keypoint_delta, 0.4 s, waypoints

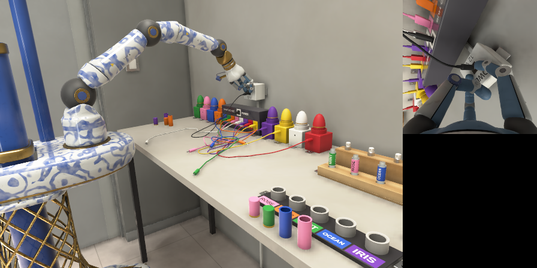R 202 175 1379, 50 82 28, 71 -58 41, 28, tips 0 28 102, 17 9 147, -17 9 146. Base. Camera 360, -2 26 97, 100 7 0

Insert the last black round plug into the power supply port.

R476501486506499503510489505t500499499i499502500m499500500 B500500500
